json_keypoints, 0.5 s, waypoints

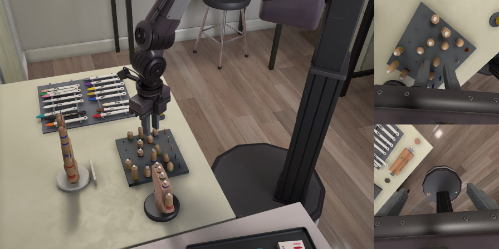R 443 36 1143, 0 0 -100, 0 -100 0, 110. L 303 499 876, 0 0 -100, -30 -95 0, 24. Base. Camera -82 1253 1626, 26 -71 -66, -93 -37 3
{"right": {"points": [442.7, 36.2, 1263.5, 442.5, 101.0, 1143.3, 442.6, -29.0, 1143.6]}, "left": {"points": [302.8, 499.1, 995.7, 296.1, 477.7, 875.7, 309.6, 520.0, 875.6]}, "base": [0.0, 0.0, 0.000]}

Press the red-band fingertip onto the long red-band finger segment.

{"right": {"points": [442.5, 36.4, 1263.4, 442.3, 101.2, 1143.2, 442.4, -28.8, 1143.5]}, "left": {"points": [319.0, 474.5, 980.7, 307.1, 455.7, 860.7, 331.8, 492.6, 860.7]}, "base": [-0.2, 0.0, 0.000]}
